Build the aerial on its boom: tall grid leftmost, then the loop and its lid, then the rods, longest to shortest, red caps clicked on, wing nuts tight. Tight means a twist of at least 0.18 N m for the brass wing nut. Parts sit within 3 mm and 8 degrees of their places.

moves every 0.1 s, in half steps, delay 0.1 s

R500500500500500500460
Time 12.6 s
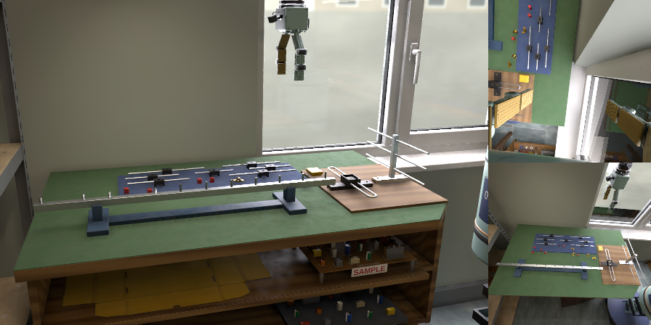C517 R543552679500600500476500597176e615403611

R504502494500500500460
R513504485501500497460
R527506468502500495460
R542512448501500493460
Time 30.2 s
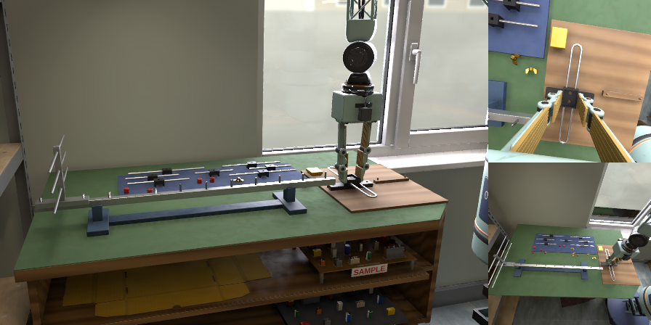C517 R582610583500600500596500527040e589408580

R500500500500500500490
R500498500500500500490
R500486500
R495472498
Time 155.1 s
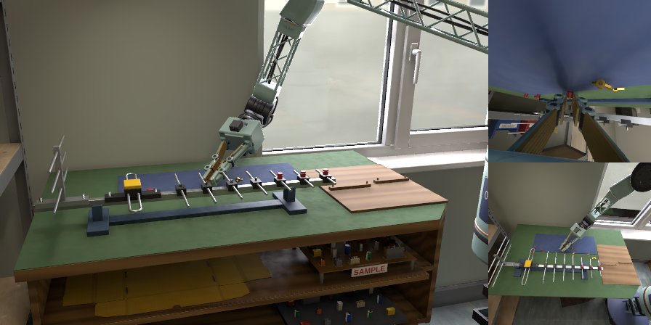C517 R478616585457546423587500451014e562472621

R500502500502500499500
hold
R500502500500500500518
R500502500500500500500
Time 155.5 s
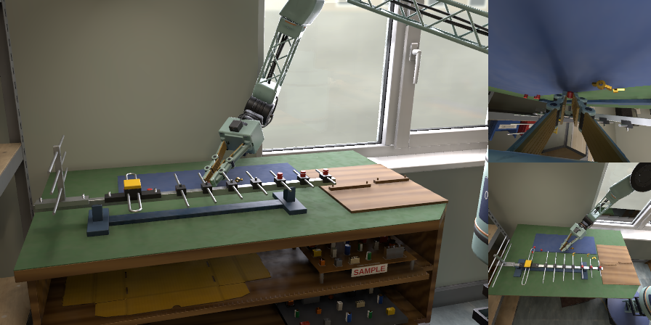C517 R478616585457547423587500451014e561471621

hold
hold
hold
hold
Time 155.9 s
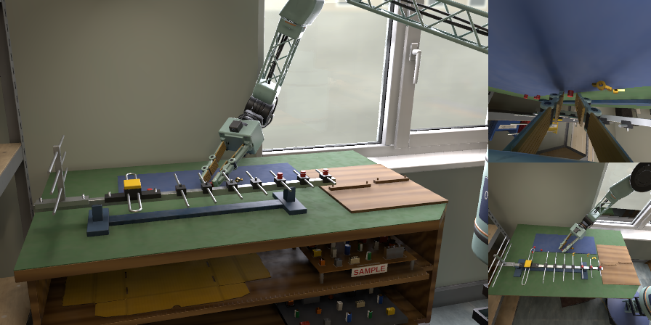C517 R478616585457547423587500451032e561472621

R500498500
R500486500
R500474500
R500460500504500498500
R500458500506500495500
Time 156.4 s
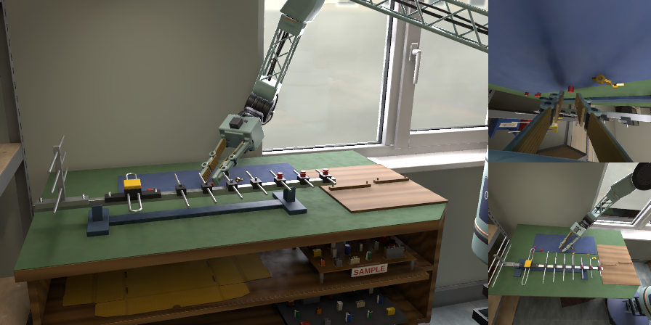C517 R478612585457547423587500451032e562469620

R499464498519500489500
R499478498535500480500
R502488495550498470500
R499496498558500464500
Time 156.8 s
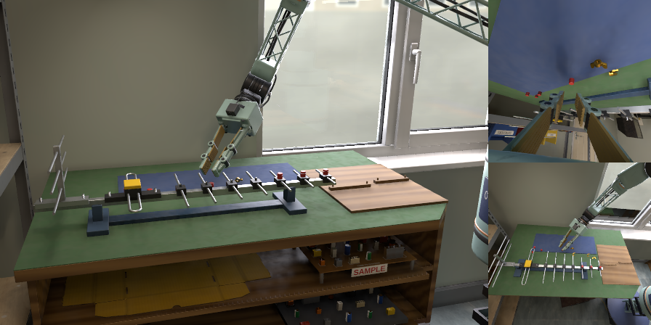C517 R478606585460559430587500450032e565455613

R497498497556500468500
R497496499549500473500
R497498499546500475500
R497498497544500476500
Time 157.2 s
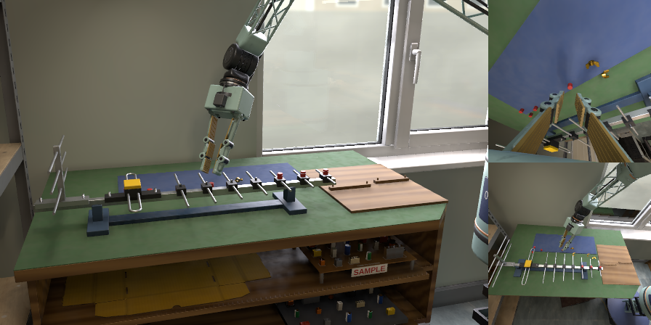C517 R479606585478589459587499450032e566439593

R497498497542500476500
R497498499541502479500
R497500499537502481500
R499500498534500482500
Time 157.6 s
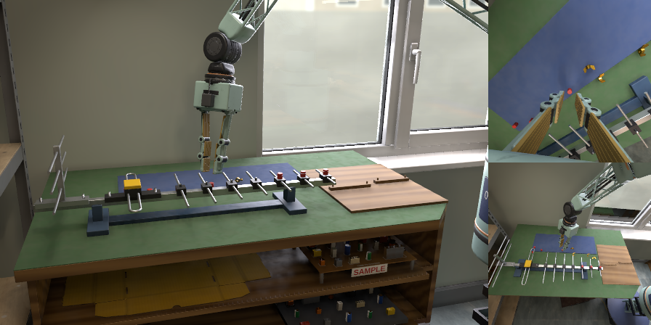C517 R478605584492598485586499449032e563435577

R498500501525500488500
R500500500516500492500
R500504500509500496500
R498506501
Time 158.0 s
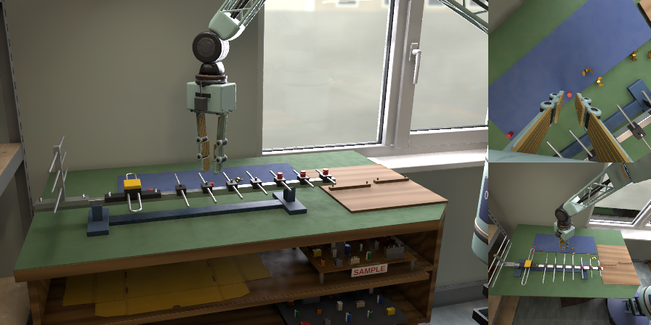C517 R478605584499600498586500449032e560436568

hold
R500500500
hold
hold
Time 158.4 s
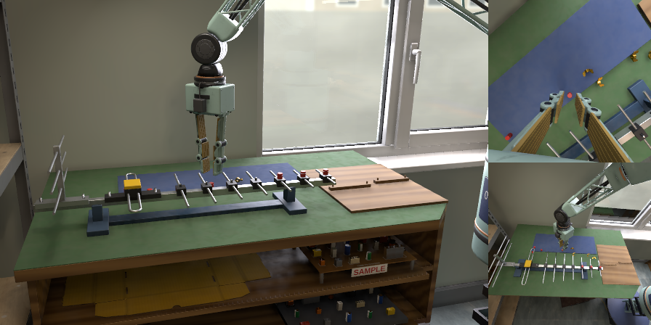C517 R478605584500600500586500449032e559437567

R499512498
R500526496
R498540496
R498542496
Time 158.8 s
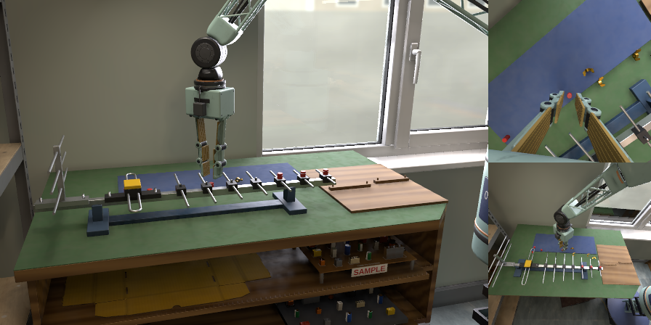C517 R478609584500600500586500449032e558438567

R499536498
R501524497
R500508500
hold
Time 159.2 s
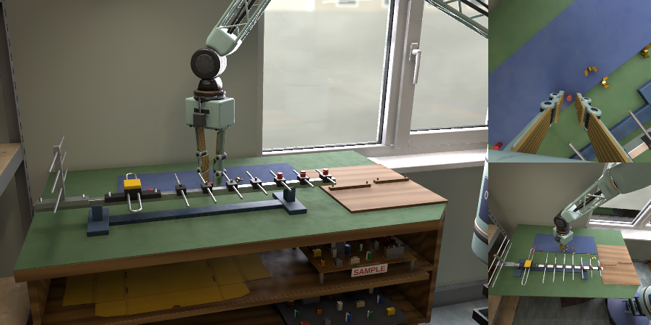C517 R478615583500600500586500449032e555443567

hold
hold
R500500500500500500468
hold
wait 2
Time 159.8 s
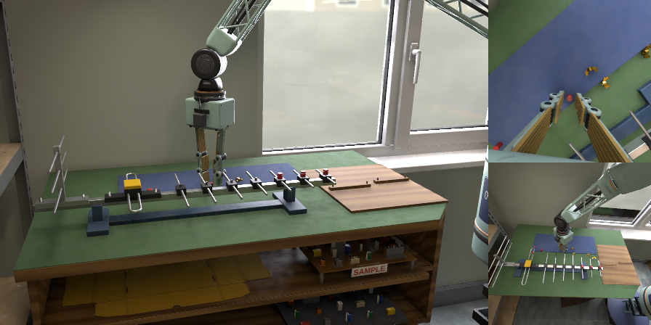C517 R478615583500600500586500449029e555443567

hold
hold
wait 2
R500494500
R502482499
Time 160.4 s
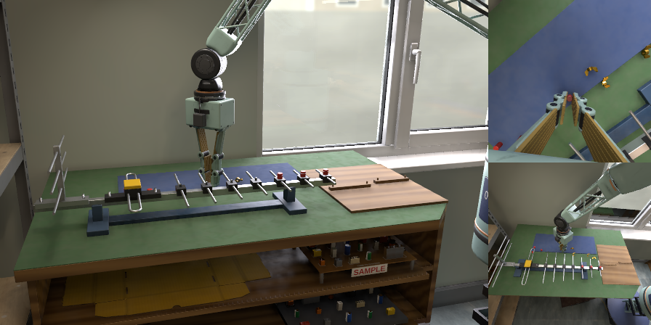C517 R478615583500600500586500449013e555443567

R506458493500496500500
R513434485500490500500
R522424477500484500500
R528432474499480498500
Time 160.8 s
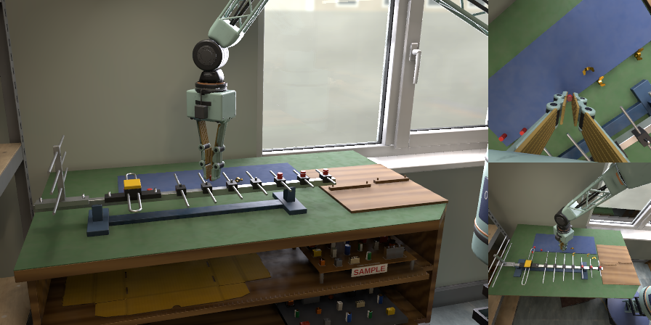C517 R479607582499600500588501452013e559437566

R529448471498480496500
R529466471498486496500
R531480471500488496500
R530488473499484498500
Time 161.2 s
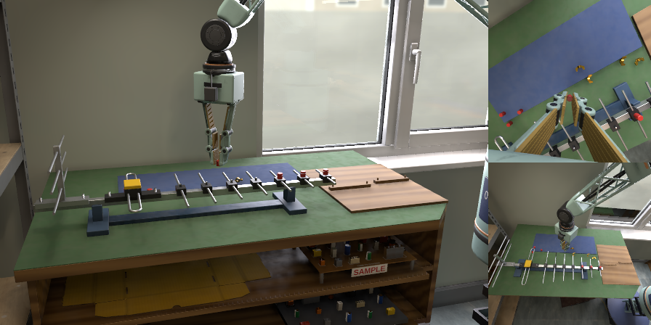C517 R485596576499600500593501463013e566426562

R535488466499474498500
R548486452499458498500
R560484439499448498500
R568482433501446497500
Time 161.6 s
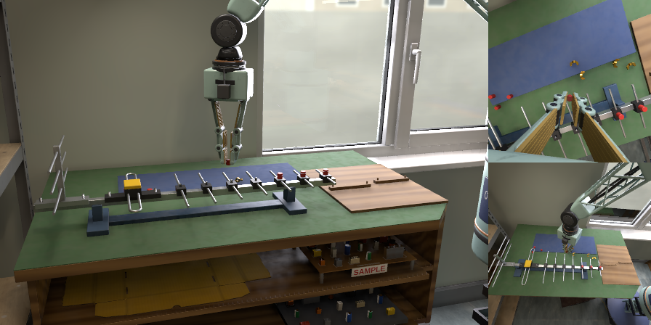C517 R493593568499600500598501483013e571420557

R566484437498452496500
R555488446498462496500
R540490462498472496500
R524494476498482496500
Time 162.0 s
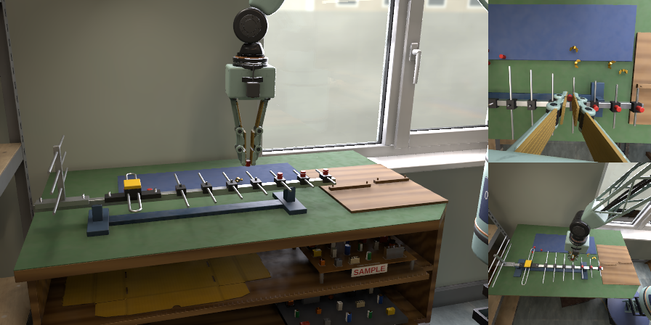C517 R505590556498600501599501515013e578411549

R512498488498490496500
R505502496
R500506500
hold
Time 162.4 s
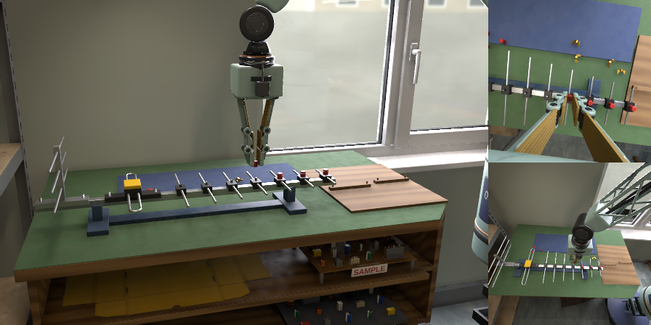C517 R510589552500600500596500527013e580410547

R500504500
hold
hold
hold
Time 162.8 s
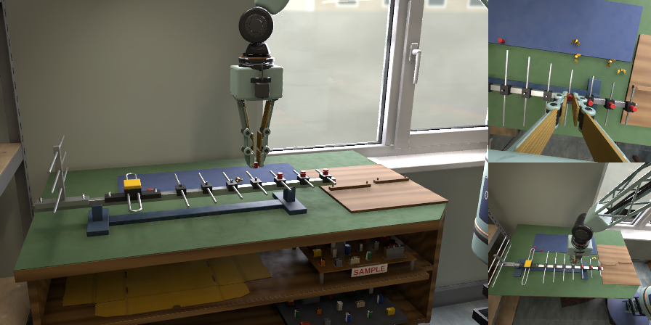C517 R510590552500600500596500526013e579410547

R500506491
R502514481
R503522479
R503526483
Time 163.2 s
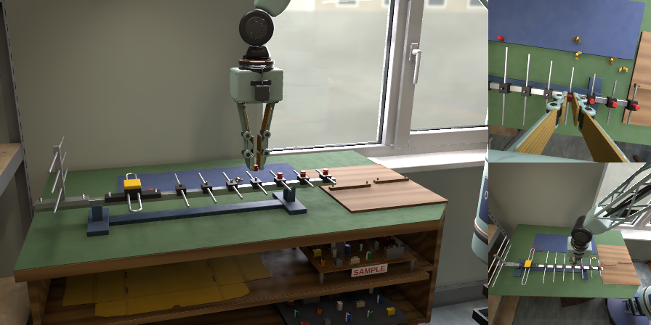C517 R510592549500600500596500526013e578411546

R502530490
R501530497
R500524500
R500518500
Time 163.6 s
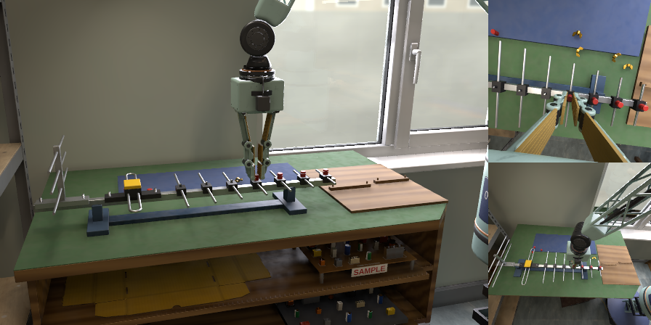C517 R510597548500600501596500526013e575414545

hold
hold
R500508500
R500502500
